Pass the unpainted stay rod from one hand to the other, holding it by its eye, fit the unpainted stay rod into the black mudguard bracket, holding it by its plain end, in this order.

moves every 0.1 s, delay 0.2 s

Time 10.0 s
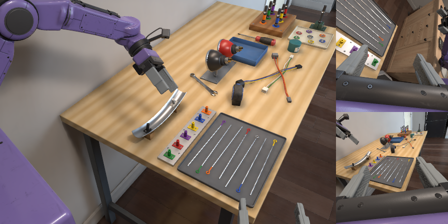C541 R552631331513507599599496487094e486660226 L504633424558556441473445421094e420565402

hold
hold
hold
hold
Re500491495 L500500500
Re500481489
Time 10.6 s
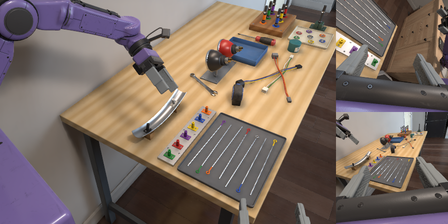C541 R552631331513507599599496487094e486658224 L504633424558556441473445421094e420565402

Re500471485
Re501467484
Re501466486
Re501472489
hold
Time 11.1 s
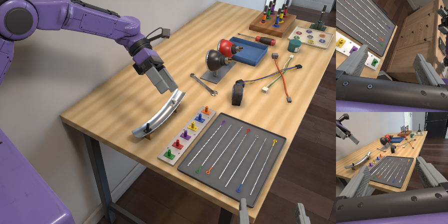C541 R552631331513507599599496487094e486650220 L504633424558556441473445421094e420565402

hold
hold
hold
R500500502500500500460
R502502510497501501460
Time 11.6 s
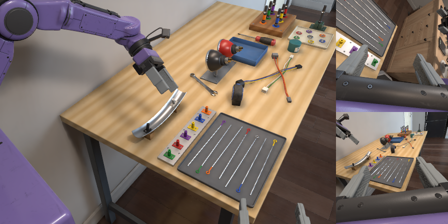C541 R552631331513507599599496487094e487643218 L504633424558556441473445421094e420565402

R505505520494503502460
R508508533490505504464
R511511543488507505500
R512513552486508506500
R512515557485508507500
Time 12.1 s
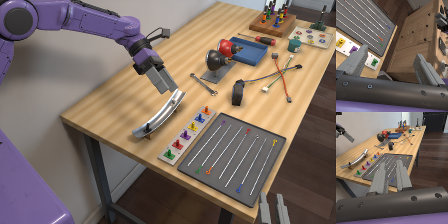C541 R554633339517517597598498483020e496635218 L504633424558556441473445421094e420565402

R511515562484508508500
R512515564484508508500
R514515564484510508500
R517516564484511507500
R517517564483512507500
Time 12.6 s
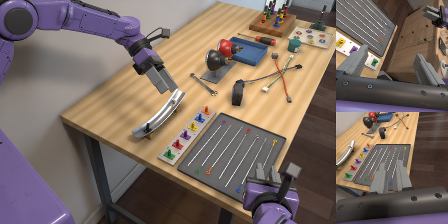C541 R559640363523540589596503474020e523620234 L504633424558556441473445421094e420565402

R516518564482511507500e549501581
R515520564482511507500e539499585
R515522563482511507500e530498587
R515524563482511507500e521496591
R514525562482510507500
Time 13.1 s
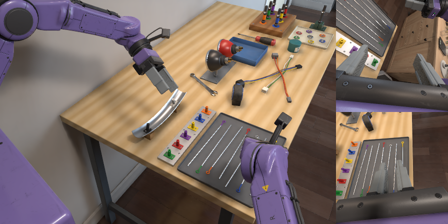C541 R565648388529562572591504460020e541620265 L504633424558556441473445421094e420565402

R513528560483509507500
R513531558483509507500
R512534551485508506500
R510535543488507504500
R508533530492505503500
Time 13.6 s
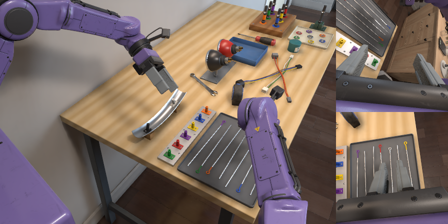C541 R571659412529580552586502448020e542618301 L504633424558556441473445421094e420565402

R506529519495503501500
R504520510
R502511504499501500500
hold
hold
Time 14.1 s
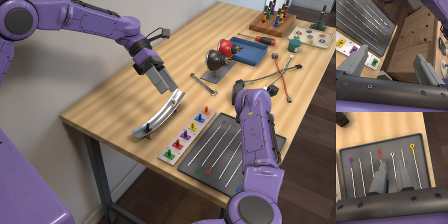C541 R572670421529585544583500445020e538621314 L504633424558556441473445421094e420565402

R500500500
hold
R502502502
R506506509
R512512517
R517520524
R518526526
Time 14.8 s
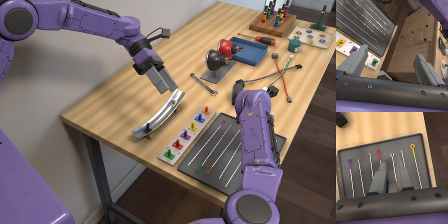C541 R573671422529585544583500444020e537622316 L504633424558556441473445421094e420565402

R514528520
R510524513
R505516506
hold
hold
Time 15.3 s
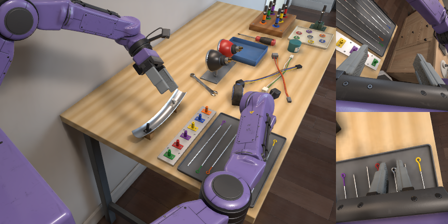C541 R579680430529585544583500444020e528627330 L504633424558556441473445421094e420565402

hold
hold
R500501500
R500502500
R500504500
R500505501
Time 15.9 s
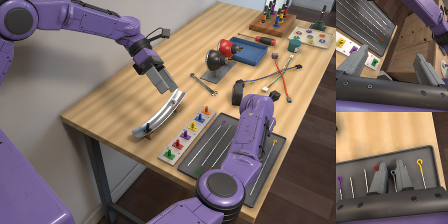C541 R580682431529585544583500444020e526628332 L504633424558556441473445421094e420565402

R500505501
R500504500
R500503499
R500500500
hold
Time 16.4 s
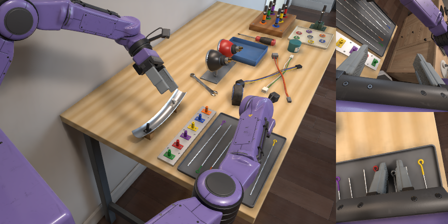C541 R580683431530585544583500444020e526629332 L504633424558556441473445421094e420565402

hold
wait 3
R500500499500500500480
hold
hold
hold
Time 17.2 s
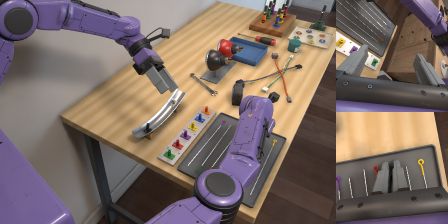C541 R579683431529585544583500444010e526629332 L504633424558556441473445421094e420565402

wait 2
R500492500503500497500 L498500502500500500460
R500482499507501495500 L497500504500500500460
R499470498511500493500 L494501506500500501460
R497461496514500491500 L492501507501500501476
R494453493517500489500 L491501509
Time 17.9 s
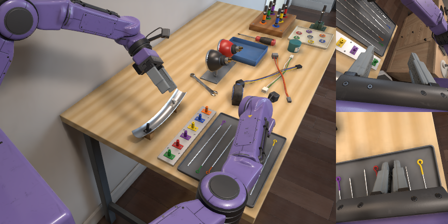C541 R580681431533582547583499444011e531627326 L504633425558556441473445421046e420565403

R492448490520500488500 L490502511501500501500
R489445486522499487500 L489503512501500502500
R487444483522499487500 L489504512501501502500
R485444480523498488500e514500450 L490506511501501502500
R483444478523498488500e510505451 L491509510501501502500e502503504
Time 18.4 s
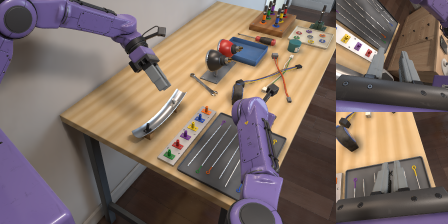C541 R577662427544562565583500444011e540623307 L500634429557558442474445421032e418566405

R481446476523498489500 L493512507501500502500e504503502
R480445474524498489500 L497513504501500502500
R477446473524497491500 L501515499
R474446475525496492500 L504514497501500501500
R468446485524495496500 L506514494
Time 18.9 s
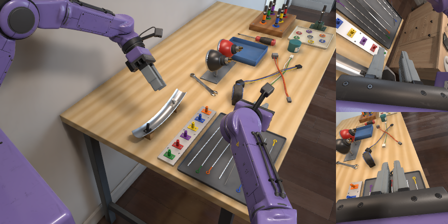C541 R570640418550531581584505446011e544626288 L497638432555560442475445420032e419567406

R461448499522493499500 L507513493501500501500
R456456518516492503500 L507512492
R452465535510493505500 L508511492
R450475546505494506500 L508511491
R450482551502496505500 L509510491
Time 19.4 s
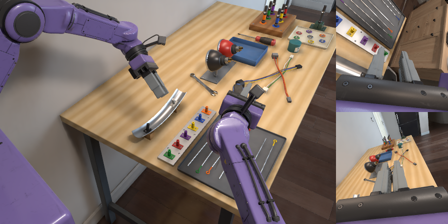C541 R558621414544506589588516455011e543628283 L499642430554561442476446420032e422569406

R453487548500497504500e492497555 L508509492
R457490541500498503500e490496550 L507507492
R465493532e490497540 L506505494
R473496524e491496531 L504504495
R484497515e494497519
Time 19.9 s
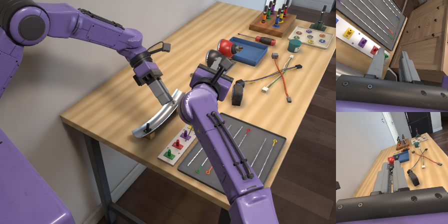C541 R537613434538505592589524462011e541626306 L503647426554561442476446420032e425570405

Re497499509 L501501498
hold
hold
hold
L500500500
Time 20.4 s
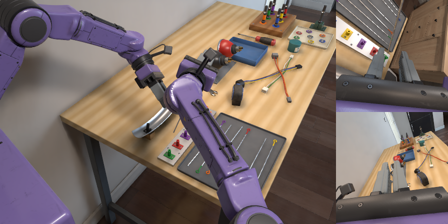C541 R532612439538505592589525462011e539625311 L504647425554561442476446420032e425570404

L503503498500501500500
L508509493501501500500
L514517487501502499500e514509495
L519524482502502499500
L521525481
L518522482
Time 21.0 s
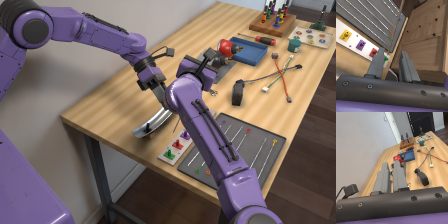C541 R532612439538505592589525462011e539625311 L506650424553562442475446420032e427572404

L513516486
hold
hold
hold
hold
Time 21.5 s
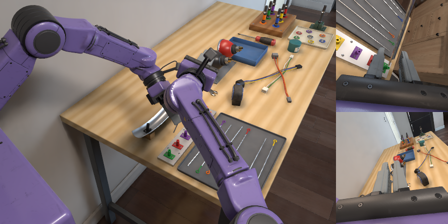C541 R532612439538505592589525462011e539625311 L512658417553562442473447419032e433576402

L500500500500500500468
hold
hold
hold
hold
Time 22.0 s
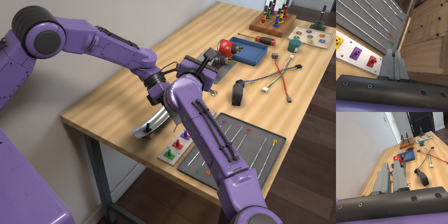C541 R532612439538505592589525462011e539625311 L513658417553562442473448419002e433576402

hold
R499500500500500500529
hold
hold
hold
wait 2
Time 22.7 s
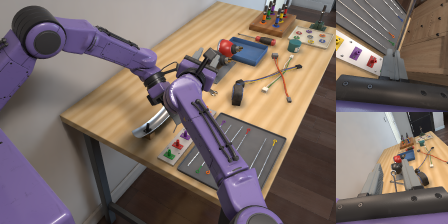C541 R532612439538505592589525462040e539625311 L513658417553562442473447419002e433576402

R499499495
R496499487
R493497476
R491495465
R493491455 L497497500501499499500
R497487448 L491493500503498498500
R503483448 L482487500506496496500
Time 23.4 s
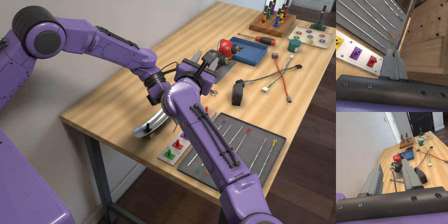C541 R530612433538505592589525462040e541625306 L513658417553562442473447419002e433576402

R509482452 L473483500508494495500e473467486
R512482461 L465479500510492493500
R513484471 L460477502511491492500
R511489482 L456479504513490491500
L455483506513489491500
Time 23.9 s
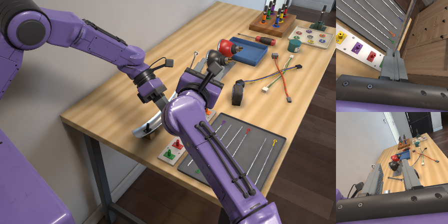C541 R532605413538505592589525462040e544621286 L504652417561563452476457413002e422564396

R504497496 L459493509512490491500e469478479
L466506512510492493500
L476515514508494495500
L487519513
L494517510
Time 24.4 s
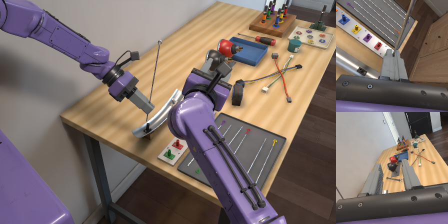C541 R534603409538505592589525462040e544620283 L488648420574561472485475404002e411555389

hold
hold
hold
hold
L502501504
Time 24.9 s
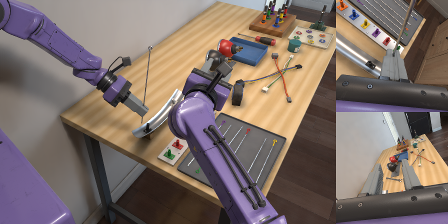C541 R535603409538505592589525462040e544620283 L485653423575561475487478403002e412556392

L504502508500500499500
L506504514
L508506519e509510513
L509509522
L509512523
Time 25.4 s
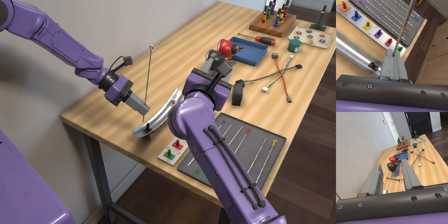C541 R535603409538505592589525462040e544620283 L487654427576560475486478403002e413558395

L508515520
L505517514
L502516507
L500513503
L499508500
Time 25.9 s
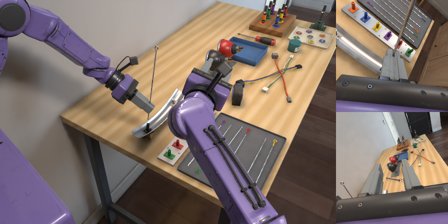C541 R535603409538505592589525462040e544620283 L490660434576560475486478403002e417563401

hold
hold
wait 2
L500501500
L500502500
L500503499
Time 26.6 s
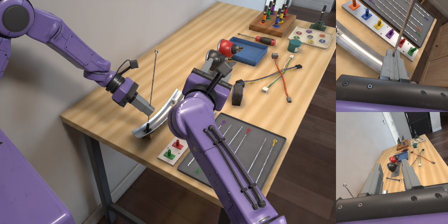C541 R535603409538505592589525462040e544620283 L489662434576560476486478403002e417564403

L500505499
L500506498e505502499
L499507498
L499507498
L499508499
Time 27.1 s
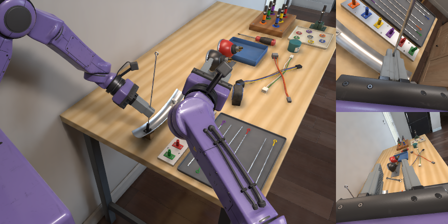C541 R535603409538505592589525462040e544620283 L489664434576560476486478403002e419565404

L499507499
L499508499
R500500500 L499509498
L499508499
L499508499
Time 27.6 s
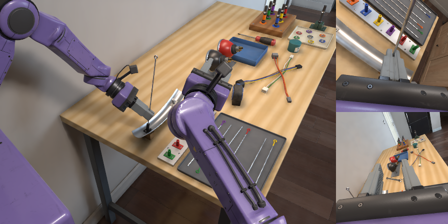C541 R535603409538505592589525462040e544620283 L489667433576560476486478403002e419566405

L499509498
L499511498
L499511498
L500500500500500500500
L500500500500500501500
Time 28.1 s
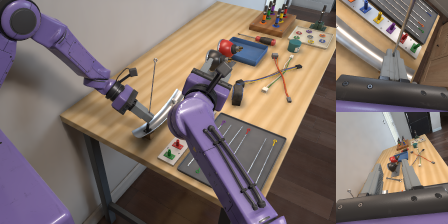C541 R534603409538505592589525462040e544620283 L489669433577559476486478403002e419567407

hold
hold
hold
hold
L500500500500500500538
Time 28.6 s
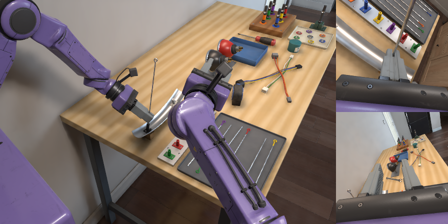C541 R535603409538505592589525462040e544620283 L489669433576560476487478403002e419567406

L500500500500500501500
hold
hold
hold
hold
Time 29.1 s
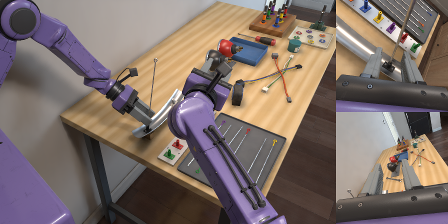C541 R535603409538505592589525462040e544620283 L489669433576561476487478403040e419567406

hold
L494498501
L487494502
L477488504
L470481505e481485493
L464474506e477481488
L462468506500500500500e474479484
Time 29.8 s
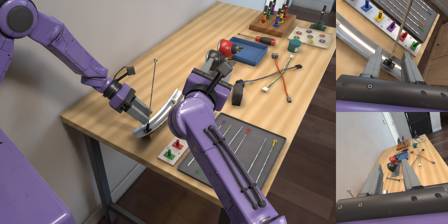C541 R535603409538505592589525462040e544620283 L486667433576561476487478403040e417566406

L464465506e473479482
L468466505e475481482
L475471504
L482477503
L489485502
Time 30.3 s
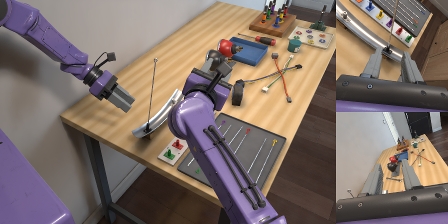C541 R534603409538505592589525462040e544620283 L470654436576560477487479403040e406556398

hold
L498497500
hold
hold
hold
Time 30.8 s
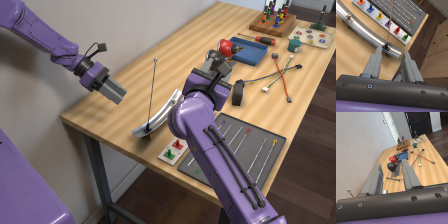C541 R535603409538505592589525462040e544620283 L467649436576561476487478403040e403555396

hold
hold
hold
hold
hold
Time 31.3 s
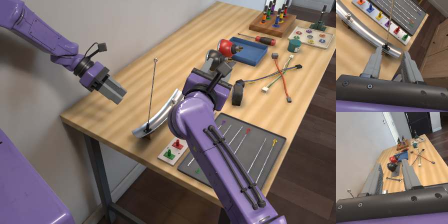C541 R535603409538505592589525462040e544620283 L467649436576561476487478403040e403555396

hold
hold
hold
hold
hold
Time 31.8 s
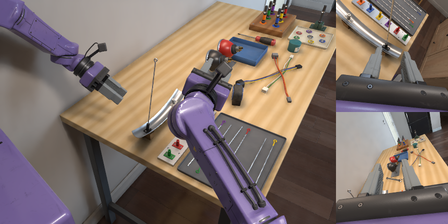C541 R535603409538505592589525462040e544620283 L467649436576561476487478403040e403555396

done
